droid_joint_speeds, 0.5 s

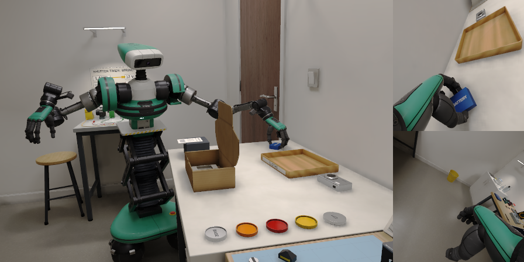R joints -10 66 47 119 51 -94 42, 429 -521 151, 0 0 -100, 78 -63 0, 75, tips 15 2 125, 21 92 126, 4 92 125, -12 93 122, -28 94 107. L joints 62 41 -18 57 32 -67 14, 678 509 21, -1 1 -100, -92 -40 0, 45, tips 15 -16 124, 24 -75 125, 6 -75 125, -10 -40 66, -22 -39 59. Torso joints 178. Base. Camera 1779 -425 407, -89 40 -21, 42 91 -4

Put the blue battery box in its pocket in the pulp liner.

[0.00, 0.00, 0.00, 0.00, 0.00, 0.00, 0.00, 0.22, 0.000, 0.000, 0.000, 0.000, 0.000, 0.000, 0.000, 0.000, 0.000, 0.000, 0.000, 0.000, 0.000, 0.000, 0.000, 0.05, 0.01, 0.00, 0.03, 0.00, -0.07, 0.00, 0.71, 0.002, -0.017, -0.003, 0.000, 0.010, -0.001, 0.000, 0.011, -0.002, 0.000, 0.000, -0.005, 0.003, 0.000, -0.006, 0.000, 0.000, 0.000, 0.000]
